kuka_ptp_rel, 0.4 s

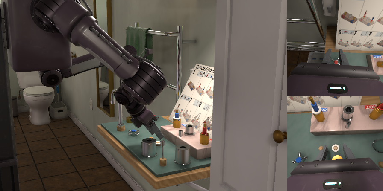R joints 43 36 -87 107 -26 -69 -70, 449 -47 61, 58 3 -81, 5 -100 0, 51. L joints 9 24 -3 102 -42 -59 -128, 602 259 169, 66 -3 -75, -5 -100 0, 25. Torso joints 881. Base. Camera -127 -1214 522, 40 89 -23, 91 -41 -1

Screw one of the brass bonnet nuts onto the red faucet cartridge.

R: PTP_REL {A1 1.30, A2 -0.51, A3 -2.73, A4 -1.97, A5 2.64, A6 1.48, A7 -0.48}
